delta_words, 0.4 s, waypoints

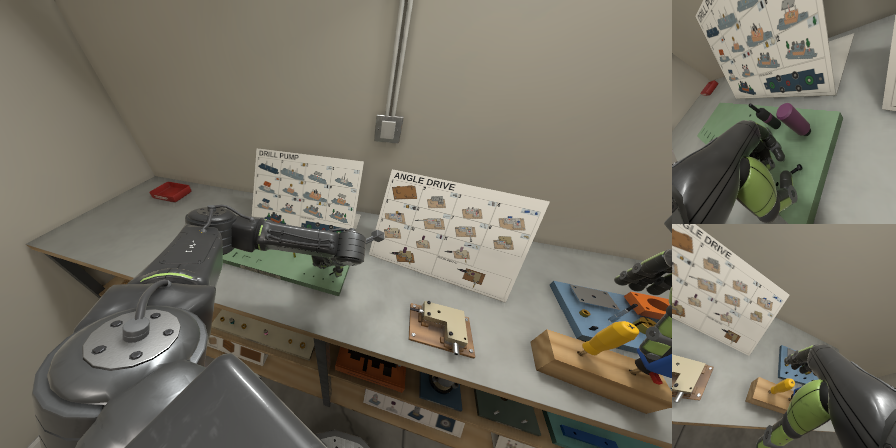R 408 283 156, 0 100 0, 58 0 81, 96, tips 15 -12 123, 21 106 124, 4 106 125, -13 107 122, -28 104 102. L -13 554 441, -1 100 0, 53 0 -85, 6, tips 18 -32 106, 18 -62 108, 6 -44 74, -10 -40 66, -21 -39 59. Base. Head 36 40. Camera 597, 0 64 77, 100 0 0

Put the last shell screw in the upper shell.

R right 0t500500500 L right 2 down 24 away 1 cw 2 close 1t500500500i500500500m500500500r500501500l500500499 B500500500 E501500
